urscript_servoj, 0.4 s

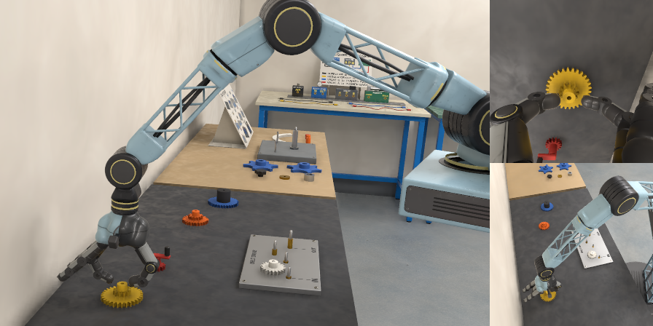R joints -37 63 -7 78 9 38 5, 739 426 898, 4 1 -100, 93 37 4, 34, tips 0 -30 158, 30 125 157, 0 27 160, -30 125 157. Torso joints 671. Base. Camera -71 1460 1521, 43 -87 -24, -89 -46 6
servoj([-0.6446, 1.0962, -0.1291, 1.3588, 0.1626, 0.6547, 0.0844])
rq_move(198)
set_thumb([0.000, -0.030, 0.158])
set_index([0.030, 0.125, 0.157])
set_middle([0.000, 0.027, 0.160])
set_ring([-0.030, 0.125, 0.157])
set_torso([0.671])
set_base([0.000, 0.000, 0.0000])

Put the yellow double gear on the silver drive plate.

servoj([-0.6434, 1.1115, -0.1268, 1.3529, 0.1631, 0.6443, 0.0848])
rq_move(223)
set_thumb([0.000, -0.027, 0.158])
set_middle([0.000, 0.017, 0.160])
